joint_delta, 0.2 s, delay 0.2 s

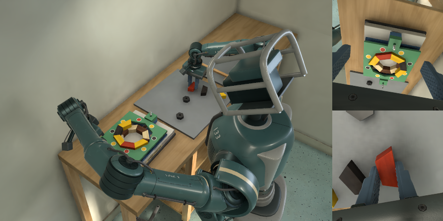R joints 104 88 -117 99 -91 77 -70, 373 -499 43, 0 0 -100, 99 -16 0, 25. L joints 128 31 -126 80 -41 78 108, 510 157 255, -7 -28 -96, 97 -26 0, 110. Torso joints 405. Base. Camera 6 758 1139, 27 -66 -70, -93 -38 0

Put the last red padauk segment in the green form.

R544481573541526614617475 L499500500499500500499500 B500500500
